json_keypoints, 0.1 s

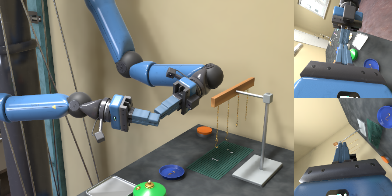R 519 -27 175, 93 36 -12, -25 33 -91, 1. L 518 2 186, -23 -93 -27, -25 33 -91, 1. Camera 1055 -815 578, -55 77 -34, 82 58 -2
{"right": {"points": [408.3, -70.2, 189.8, 522.0, -30.8, 184.6, 516.9, -24.0, 165.6]}, "left": {"points": [545.3, 114.5, 218.9, 515.1, 5.8, 176.6, 520.4, -1.2, 196.1]}}

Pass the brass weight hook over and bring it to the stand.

{"right": {"points": [407.9, -70.1, 189.5, 521.7, -30.8, 184.9, 516.3, -23.6, 165.0]}, "left": {"points": [545.3, 114.6, 219.5, 513.1, 8.6, 169.5, 522.6, -3.9, 204.6]}}
